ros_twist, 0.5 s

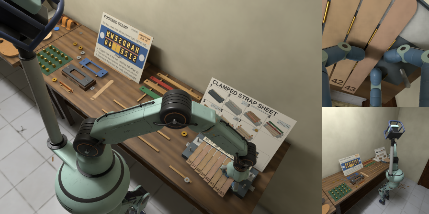R 299 -507 854, 1 -3 -100, 0 -100 3, 30, tips 0 -25 133, 18 12 132, -18 12 132. Base. Camera -245 -525 1954, 48 39 -79, 63 -77 0

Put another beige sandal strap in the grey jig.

twist: {linear: {x: 0.000, y: -0.003, z: 0.000}, angular: {x: 0.00, y: 0.00, z: 0.00}}
gripper: {position: 0.028}
thumb: {thumb_x: 0.000, thumb_y: -0.006, thumb_z: 0.004}
index: {index_x: 0.001, index_y: 0.004, index_z: 0.003}
middle: {middle_x: 0.001, middle_y: 0.004, middle_z: 0.001}
cmd_vel: {linear: {x: 0.000, y: 0.000}, angular: {z: 0.000}}
